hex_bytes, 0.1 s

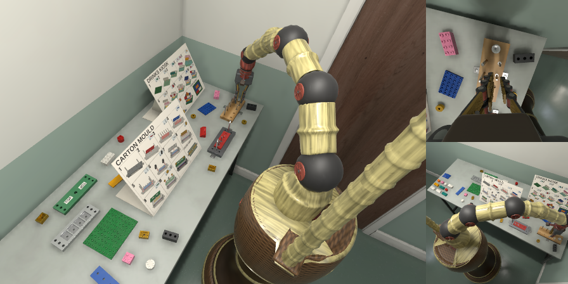R 251 904 1126, 0 100 -2, 98 -1 -20, 16. Base. Camera 993, 8 75 65, 99 -11 0

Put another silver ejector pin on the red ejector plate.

7FA8017FB800800800E0F800800800
